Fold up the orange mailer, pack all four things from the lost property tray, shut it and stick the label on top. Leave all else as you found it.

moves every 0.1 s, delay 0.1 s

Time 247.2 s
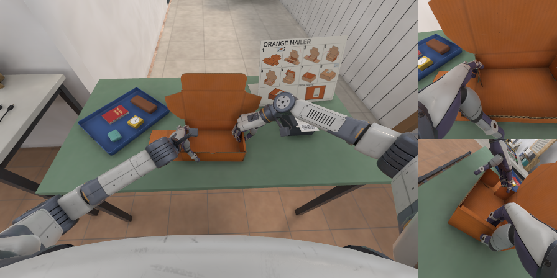C554 R535644354490599501401490501004t515536624i522555624m506555624r490543555l478542551e613581295 L485644345547587516533500406096t514528613i525375612m501375613r488382615l472385595e401616270 E500555

R501513501e498502501
R501515501
R501515500498500500500
hold
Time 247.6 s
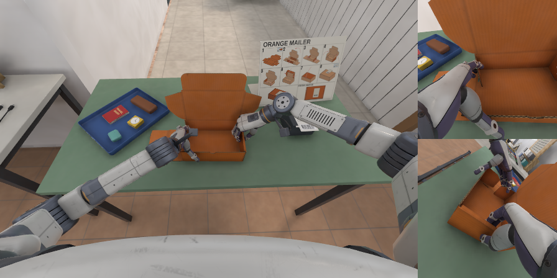C554 R535644354489599502401489500004t516535624i522555624m506555624r490544555l478542551e613581296 L485644346547587516533500406096t514528613i525375612m501374613r488382615l472385595e401616270 E500555

hold
R502511500
R502507500497500501500
R501503500
R501500501498501502500
R502499501498501506500
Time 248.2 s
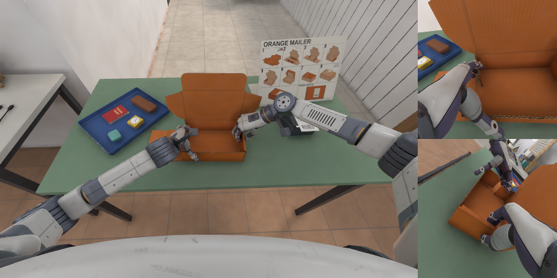C554 R535644353489599501401489500005t515535624i522555624m506555624r490543555l478542551e614581294 L485643345547587516533500406096t514528613i525375612m501375613r488382615l472385595e401616270 E500555

R503499501499501510500
R502500501499500508500
R501500501
hold
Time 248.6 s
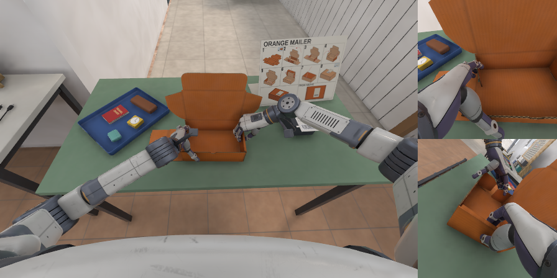C554 R535644353480598500402480500005t515535624i522555624m506555624r490544556l478542551e614583292 L485643345546587516533500406096t514528613i525375612m501375613r488382615l472385595e401616269 E500555

R500500501
hold
R500502501
R500505501
R500508501
R500511500
